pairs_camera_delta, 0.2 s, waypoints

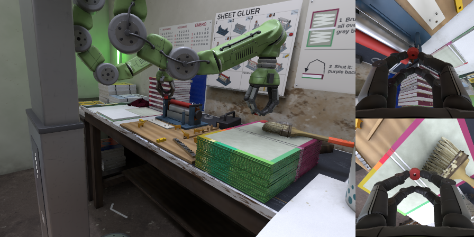R 287 -23 754, -4 97 25, 100 4 3, 18, tips 19 -16 146, 18 17 146, -18 6 142, -18 -6 142. L -65 -139 1221, 2 80 60, -98 -9 16, 18, tips 18 13 146, 18 -21 147, -18 -5 143, -18 6 143. Base. Camera 1185, 5 -97 -25

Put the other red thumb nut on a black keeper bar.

R: position x=+0 y=+0 z=+0 grip=-15 thumb thumb_x=+0 thumb_y=+14 thumb_z=-6 index index_x=+0 index_y=-19 index_z=-8 middle middle_x=+0 middle_y=-7 middle_z=-3 ring ring_x=+0 ring_y=+7 ring_z=-3 | L: position x=-9 y=-21 z=+36 rotation rx=+1.4 ry=-23.1 rz=-5.7 grip=-15 thumb thumb_x=+0 thumb_y=-13 thumb_z=-6 index index_x=+0 index_y=+22 index_z=-8 middle middle_x=+0 middle_y=+11 middle_z=-5 ring ring_x=+0 ring_y=-12 ring_z=-5 | base forward=+0 left=+0 turn_left=+0.0
